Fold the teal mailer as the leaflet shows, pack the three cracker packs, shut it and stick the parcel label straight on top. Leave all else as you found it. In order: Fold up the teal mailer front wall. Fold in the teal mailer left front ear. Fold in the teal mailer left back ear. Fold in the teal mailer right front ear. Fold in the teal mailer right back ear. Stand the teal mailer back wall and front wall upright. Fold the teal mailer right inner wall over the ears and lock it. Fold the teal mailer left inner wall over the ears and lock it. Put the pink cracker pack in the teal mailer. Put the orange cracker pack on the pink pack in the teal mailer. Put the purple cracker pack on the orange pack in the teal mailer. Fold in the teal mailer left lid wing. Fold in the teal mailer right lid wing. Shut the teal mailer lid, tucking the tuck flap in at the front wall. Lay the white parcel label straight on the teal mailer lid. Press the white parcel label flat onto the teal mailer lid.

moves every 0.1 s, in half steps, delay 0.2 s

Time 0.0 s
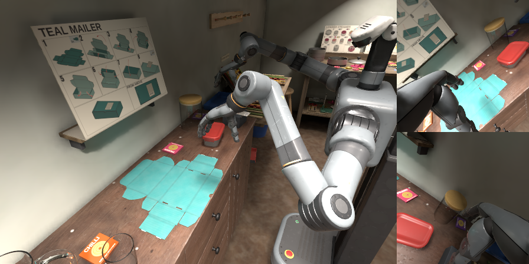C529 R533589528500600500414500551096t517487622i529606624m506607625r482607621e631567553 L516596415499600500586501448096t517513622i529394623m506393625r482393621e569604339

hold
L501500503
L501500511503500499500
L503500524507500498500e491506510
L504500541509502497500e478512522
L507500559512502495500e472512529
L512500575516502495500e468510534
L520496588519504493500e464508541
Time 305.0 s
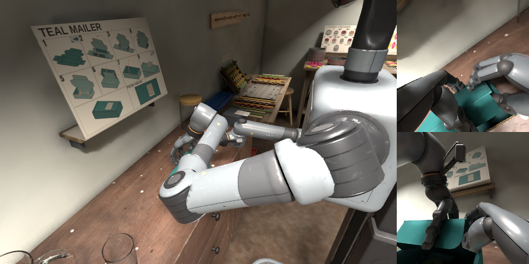C529 R489630442429541443434432533001t518541621i525558624m506560624r486562620e624620442 L489632433517598495593482467086t515508623i528405627m506405624r483406621e489587336

L502502494505494506500
L507492492510488514500e497502484
L512484489515486519500
Rt506527485i499490496m500491496 L512476487518484522500t500492501
L515472486522484522500t500492501i500497499m500501500
Rt506528485i499487496m500489496 L514472488522484522500t500492501r500501500
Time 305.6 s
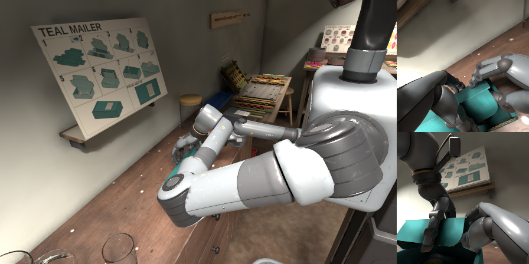C529 R489629442429541443434432533001t519542621i525559625m506560624r486561620e625620442 L490630432511599501595490471083t517505624i528406627m506406624r483406621e489587334

R501506498 L512470487519488521500t500492501i500498499m500502500
L509468486515492517500t501491501i500499499m500502500r500501500
Rt504526485i499484494m500488495r500495498 L501468484510504507500t501491501i500499499m500502500r500501500
L493472481504514495500t501490501i500499499m500502500r500501500
L488484484497514482500t501490500i500499499m500502500r500501500e488482465
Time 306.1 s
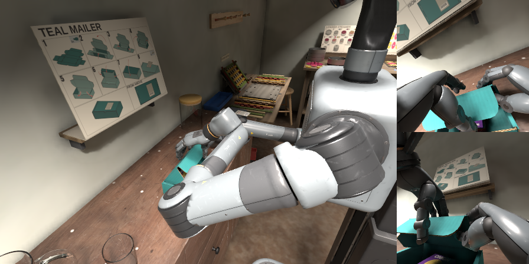C529 R489629443429541443434432533000t520544621i525561626m506560625r486560620e624620442 L493622429490597521598513485074t516499625i528409627m506408624r483407621e489590329

L487498489494512473500t500490500i500499499m500502500r500501500
L487504494491510470500t500489500i500499499m500502500r500502500
Rt502520490i499487496m500491497r500498500 L488508492491508468500t500487500i500499498m500503500
Rt501507497i500495499m500497499r500499500 L488510492492506466500t500486500i500499498m500503500
R501506503t500499500i500501500m500501500r500501500 L486516491492506466500t500484500i500500498r500504501
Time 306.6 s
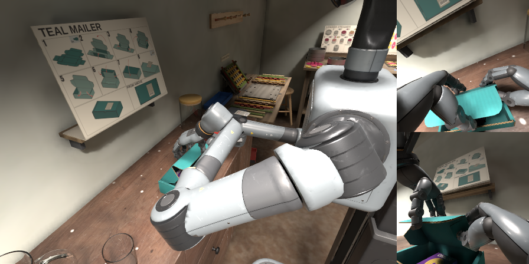C529 R489629442429541443435432533000t520544621i525561626m506560624r486558619e624620442 L492619425509598518596496473067t517496625i527414628m506411624r483406621e487587322

R499504502i500502500 L487520489491506468500t501481500i500501499m500504500
Rt500502499i500501500m500499500r500499499 L487522489493504470500t501479500
R497500501t501502499i500501500m500500499r500499499 L490520493494500479500t501481500i501500500r500504501
R499498502501500498500t501500499i500503500m500503500r500501499 Lt500480500m500506500
R501496511503500499500t500491500i501507500m500510500r499506500 Lt500479500i500501500
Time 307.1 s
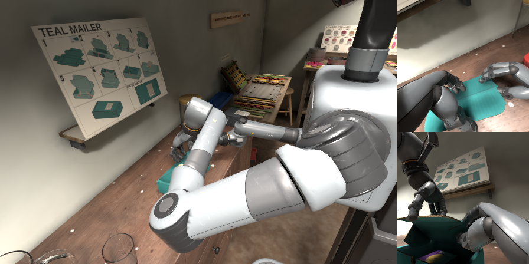C529 R490629442429541443434433533006t519540622i525563626m506561625r486561620e625619442 L491619424533594510590472466071t517499624i527414626m506408624r483404620e487586320

R505500523505500497500t499494500i500501499m500503500 Lt501477499i500503500m500509500
R508500534509502497500t498488500i500504499m500506500r499510501 Lt501483497i500507499m500509499r500503500
R514500542511502497500t498491500i500500499m500502500r499506501 Lt500511499i500500498m500501500r501507500
R520504544514504496500t499488501i501507500m500508500r499509501 L502500501t499515500i500498499m500499501
R516504528t499494501m500505500r500505501 L502500501m500497502
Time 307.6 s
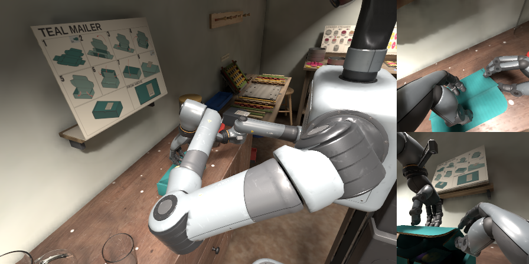C529 R490629446430544444433433531019t519531623i525566625m506567625r486567620e626618445 L490621423537592508589467467047t518479624i527416626m506415624r483408621e487587320

Rm500503500r500502501 Lm500498501
Rr500498500
R500500500 L500500500
Lr500501499
hold
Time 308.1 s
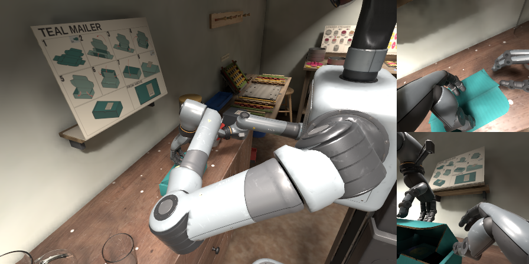C529 R493630453430549449432432528036t517520623i526573625m506574625r485575621e628616446 L491621423538592509589467468060t517491623i527415625m506415625r484414621e487587320

R503502505503500499500
R508502513507502498500 L503500499m500501500
R516504524513502493500 L503500497500502500500r500500501
R520506529518500491500t500499500i500501500r500501500
R514504528519496487500
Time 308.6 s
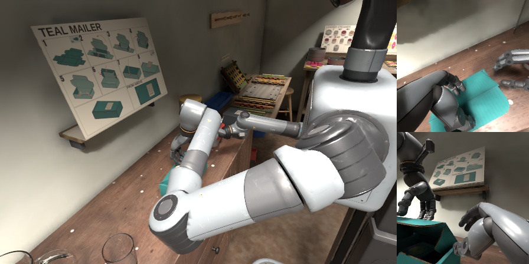C529 R494630454430551451432432527036t517520624i526573625m506574625r485574621e629616447 L491621423538592509589467467060t517492623i527415625m506414625r484415620e487587320

R505500523521492481500m500501500 Lm500501499
R495496515521488479500t500499500i500501500r500501500
R489494513522484478500
R486492512522482478500t500498500i500501500m500501500r500501500 Lm500499500
R486492510522480478500t500499500 Lr500499500
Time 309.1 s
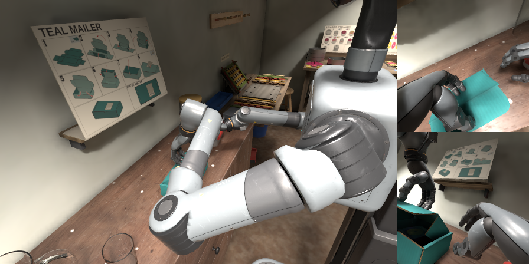C529 R497631461441569458422439511038t517520623i526574625m506574625r485575621e631607459 L491621423537592508588467467060t517492623i527415625m506416624r484415621e487587320

R486492510522480478500t500498500i500501500m500502500r500501500
R484490510522482478500t500499500m500501500
R484492510520482477500t500498500i500502500m500502500r500502500 Lr500500499
R484494510519480479500t500499500i500501500m500501500r500501500
R480496504519478485500t500497500i500503500m500503500r500503500
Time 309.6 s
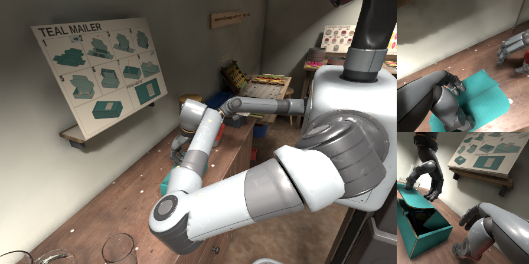C529 R494630464464587465411457484041t517518623i526575625m506576625r485576621e620598474 L491621423537592508588467467060t517492623i527415625m506415624r484415621e487587320

R477500499518476491500t500499500i500501500m500501500r500501500
R471504493512474495500t500496500i500504500m500504500r500504500 Lm500500501r500500501
R466510489510472501500t500499500i500501500m500501500r500501500
R461514485508468507500t500494500i501506500m500505500r499506500
R459516483505466510500t500499500i500501500m500501500r500501500
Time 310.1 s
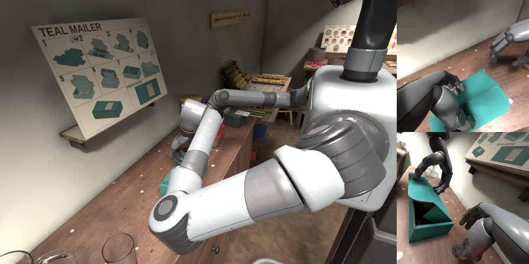C529 R490630466481595475412472462046t517516623i526578625m506578625r485578621e606593480 L491621423538592508588467467060t517492623i527415625m506415624r484415620e487587320

R459514483505466510500t500494500i501505500m500505500r500506500
R459516483505468510500t500499500i500500499m500501500r500501500
R460514479506468508500t500494500i501506500m500506500r499506500
R460516473506470506500t500499500i500501500m500501500r500501500
R461516463505474504500t500494500i501506500m500506500r500505500 L500500500500500500500
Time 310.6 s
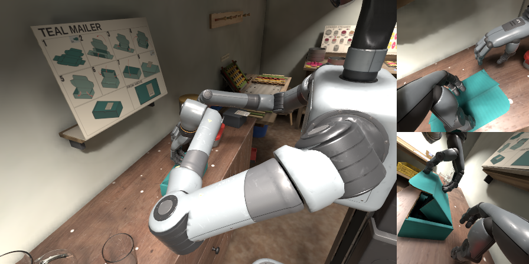C529 R478634461482595475432470433057t516510624i527583625m506584625r484584621e588595478 L491621423537592508588467467060t517492623i527415625m506415625r484415621e487587320

R466516449507476498500
R469516433508482494500
R470518421509486490500
R475516425508490488500r500501500 Lm500499500
R480510437507494490500e462492482
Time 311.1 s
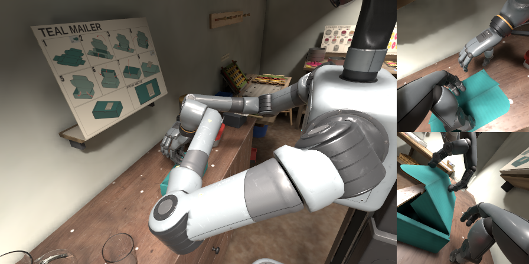C529 R469638451486596476450473418068t516505624i527589625m506589625r484589621e571595472 L491621423537592508588467467060t517492623i527415625m506415625r484415621e487587320

R487508460504496495500
L502502501
R501500498500500500500
hold
Lm500501500
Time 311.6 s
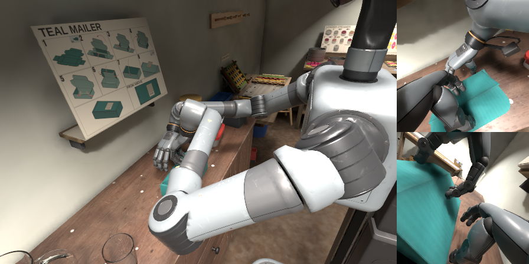C529 R464642435496598481454481413069t516504624i527589625m506590625r484590621e562594467 L491621423537592508588467467060t517492623i527415625m506414625r484415621e487587320

R502502492503500499500
R506504481504500495500
R510504476504498495500 L501500498503500509500
R508504475506498495500 L501502498509500524500r500501499
R505502483 L501506498511500531500
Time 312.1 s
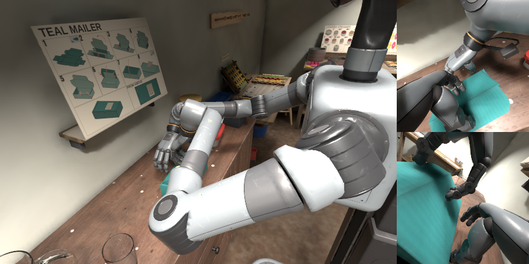C529 R465642433498598483454484413069t516504624i527589625m506590625r484590621e562594467 L491621423537592508588467467060t517492623i527415625m506415625r484415621e487587320

R503500490501500498500t501500500 L501512498511500531500
L498516499509500526500r500499501
L493518502507500519500r500499501
L489518503505500512500t500497501
Rt502501500 L484518503
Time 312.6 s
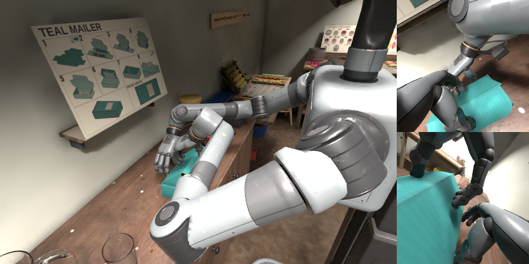C529 R466643430500599485454487412070t516503623i527589625m506590625r484590621e562594467 L490623423514598517593492465062t517494623i527415625m506415625r484415620e488589316

L482516505501500498500t500494501
Rt503501500 L479516506498500493500t500493500
L479514506495500488500t500491500
L479510506496498486500t501490500
L482510505495498488500t501489500m500498500
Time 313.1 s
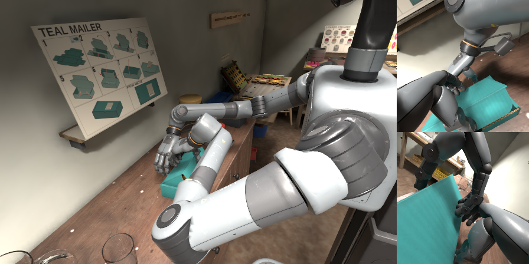C529 R466643430500599485455487412069t516504623i527589625m506590625r484590621e562594467 L487627424512598518593495465065t517497624i527415625m506415625r484415621e489590316

Rt502499501 Lt502489500m500495500e494492505
R504494495 Lt502489500
Lt502489500m500493500
L489512501t502489500m500492499
Rt502498500 Lt502489500m500492499
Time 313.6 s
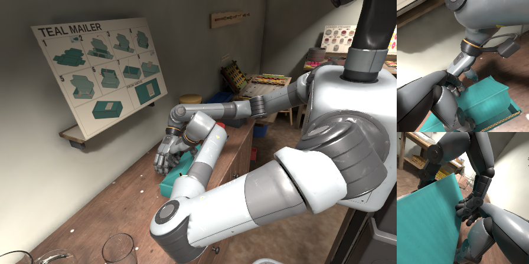C529 R466644431503599485453488413069t516504624i527590625m506590625r484590621e561594466 L486627425517597516593490465060t516494623i527415625m506419625r484415621e488588317

Rt501502500i500498500m500499500 Lm500491499
Rt501507500i500495500m500498499 Lt503490500m500491499
Rt501508500m500497499 Lt503490500m500491499
Rm500498500 L490512499498500499500m500491499
Rt502503500i500499500m500500501 L495514496502500507500m500491499
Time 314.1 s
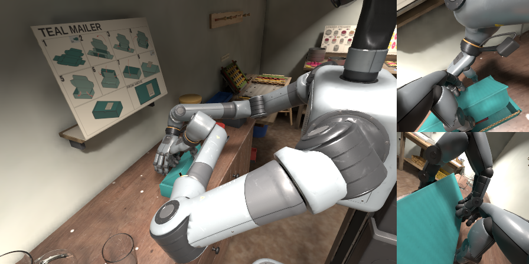C529 R466644431503599484453488413067t516505624i527588625m506589625r484590621e561594466 L486627425517597516593490465059t516491623i527415625m506417625r484415621e488588317

Rt501500500i500501500 L497516495503500511500
Rt501498500i500502500m500501500 L499516497505500512500t501492500
Rm500501500 L501516498506500514500
Rt502497500i500502500 L501516496506500514500m500498500
Rm500501500 L501516496505500516500m500501500
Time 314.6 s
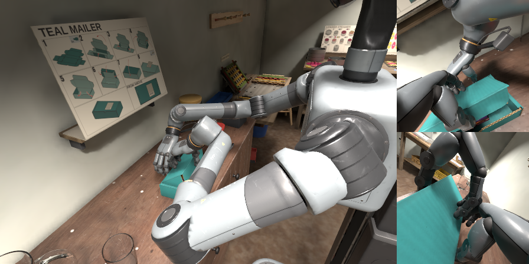C529 R466643431502599485453487413061t515509624i527586625m506588625r484590621e561594466 L486629424509598519594498465061t518491624i527415625m506411624r484415621e489590316

Rt502497500i500503500 L501516496505500516500t500491500m500505501
L499516497507500517500m500506501
L499516497507500519500
Rt502497500 L499512497506500514500m500503500
L496506499502500507500t499490500
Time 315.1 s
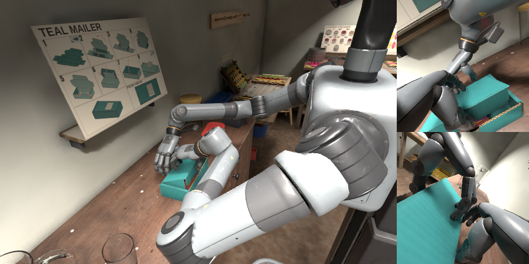C529 R466643430500599485454487412064t515507624i527587625m506589625r484590621e562594467 L488632424494596526592515465062t518492624i527415625m506412624r484415621e491593313

hold
hold
L501502496497500495500t498490500e496494501
L511500493495500490500e496492499
L519500491495500488500t498490499e499498497
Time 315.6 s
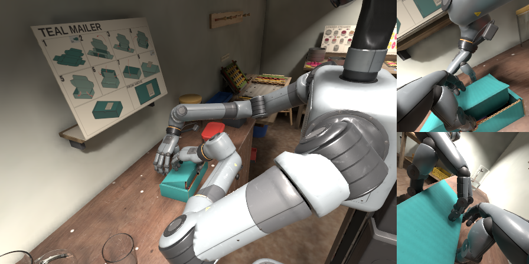C529 R466643430500599485454487412065t515507624i527587625m506589625r484590621e562594467 L488633424488595528591522465061t518492624i527415625m506414625r484414621e492594313

L524504489495500490500t499492499m500504500r500503500
L529512488499502497500m500506500r500505500
Rt500499500i500501500m500501500 L529522488502502507500t500495500m500508500r501507500
L528528490503500509500m500509500r501508500
L526532491503500509500t500496500m500510500r501509499
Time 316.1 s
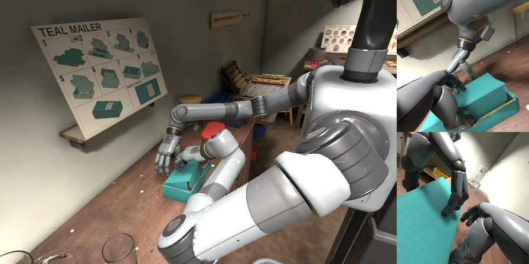C529 R466643430500599485454487412068t517505624i527589625m506589625r484590621e562594467 L493633421493596526592516464059t516488623i527415625m506409625r484410621e492594312

L519534491502500507500t500496500m500511500
L515532492503500505500t501497500m500511499r501508499
L508520496r500502500
Lt501500500m500508499r500500501
Lt500501500m500508499r500500501
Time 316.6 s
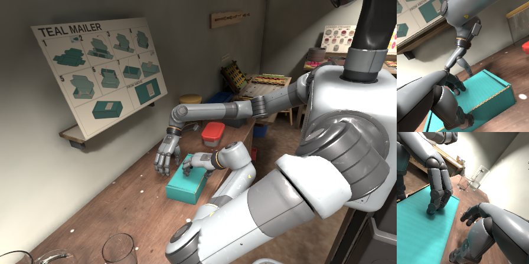C529 R466643430500599485454487412069t517504624i527590625m506590625r484590621e562594467 L498637420482594530589529465056t516487624i527415625m506414625r484418620e495598311

Lt500502500r500499501
Lt500504500
Lt500504500m500507500
Lr500499501
hold
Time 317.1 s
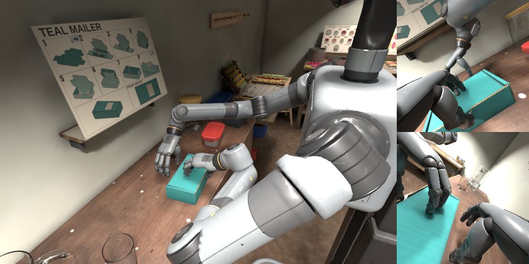C529 R466643430500599485454487412069t517504624i527590625m506590625r484590621e562594467 L499637419481593530589530465056t517488624i527415625m506416624r484416621e495598311

Lm500506500
Rt500498500i500502500m500495499r500499500 Lr500498501
Rt500493500i501508501m500478491r501484497
Rt500487499i501512500m500459470r503459479
Rt500486498i501512499m500461456r503455460 Lm500506500r500498501
Rt501490498i501507498m500478462r502468455 Lm500505500
Rr500489469 Lr500497501
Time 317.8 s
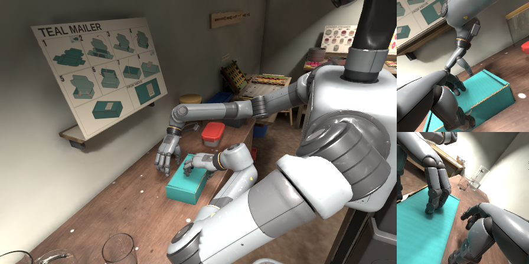C529 R466643430500599485454487412068t516497624i528598625m506566614r485571616e562594467 L499637419481593530589530465059t517491624i527415625m506416624r484416621e495598311

Rm500499492 Lr500497500
Rt500499500r500499494
Rr500500496
hold
hold
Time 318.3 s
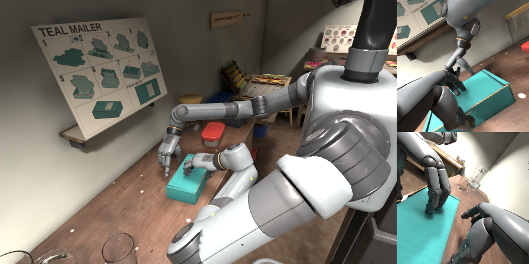C529 R466643430500599485454487412069t517487622i529601625m506544575r487540570e562594467 L499637419481593530589530465059t517491624i527415625m506416624r484414621e495598311

R501500504t500501500i500503499 L503496497497498495500m500504501e496494501
R503498511499500502500t500502501i500501500 L508474496t500499500i500501500m500503501r500502500e492490504
R505496516t500503501i500499500 L506456495497502495500t500495500i500502500m500501500r500503500e490486499
R507494517497500501500t500505502 L502452492497506497500t500497500r500502500e487480494
R507492519497502503500t500508502i500498501 L497464489492512498500i500501500m500501500r500504500
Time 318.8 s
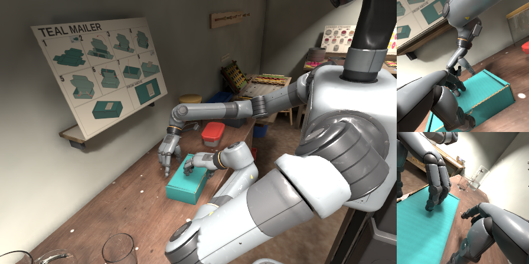C529 R466643431500599485454487412068t517488622i529601625m506544575r487540567e563594467 L499636419481594529589528465058t517491624i527415625m506419625r484413621e494597312

R506494521t500512503i500494502m500500498r500500498 L491476489490518499500t500494500i500503500m500504500r500505500
R506494521497500503500t500503500i500497500m500500501r500501500 L487484488490522499500t500498500i500504500m500502500
R506494521497500503500t500506501i500493501m500500499r500500499 L487488488490524497500t500494500m500502500r500505500
R508494521497502503500t499496499i500503499m500500501r500500501 L488490486490524497500t500499500m500502500r500502500
R508494521t499500499i500500499 L488490486490524499500t500496500i500505500m500505500r500505500
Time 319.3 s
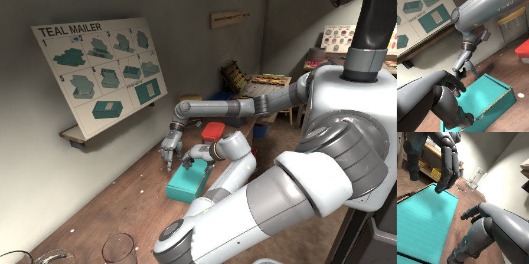C529 R468641436497599483454484413056t517498625i528597626m506544574r487540566e566594470 L499627416486596525585525454050t517486624i527418625m506421625r484419621e490590307

R508494521497500503500 L486488485490524499500t500498500i500502500m500501500
R507492523497502503500 L485488487490524497500t501490498i500506499m500502499r501506500
R509488530497504503500t500502499i500497499 L485490487490524497500t500499500i500503500m500502500r500502500e489454476
R513480538496506505500t500503500i499496500 L488490486490524497500t500497500i499505500m500505500r500505500
R520468550495510509500t500504500i499496500 L488488486490524499500t499499500i500504500
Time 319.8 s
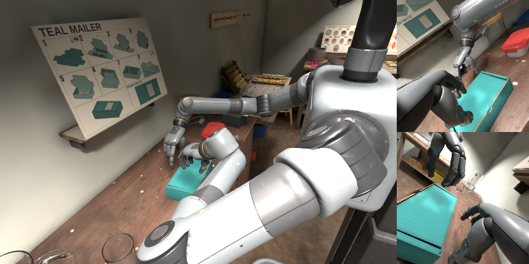C529 R470639442494598480453479414054t517499624i528595625m506544575r487540567e570594472 L495624412493598517571518431039t517480623i526424625m506424624r485426621e488580299

R526460563493514510500t500507501i499493501m500500499r500500499 L487488488490524499500t500497500i499506500m500505500r500506500
R532454573493518510500t501514500i499487500m500500497r500500497 L489488488490524497500t500497500m500505500
R539454577493522510500t500502500i500498500m500500501r500500501e569488528 L487488488490524497500t500497500i500505500m500505500r500505500
R551460573490524512500t500503500i500497500m500500501r500500501e583490524 L487490488490522499500t500497500i500504500m500505500
R561470565490526512500t499496500i500504500m500500502 L489492488490520499500t500497500i500504500m500504500r500503500
